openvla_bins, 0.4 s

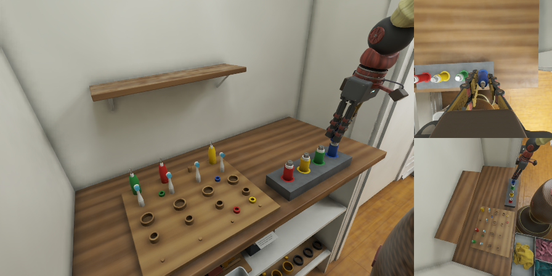R 413 -18 631, -3 79 62, 87 -28 41, 24. Base. Camera 432, -7 -88 -47

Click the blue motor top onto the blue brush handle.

129 136 132 128 128 128 1 128 128 128
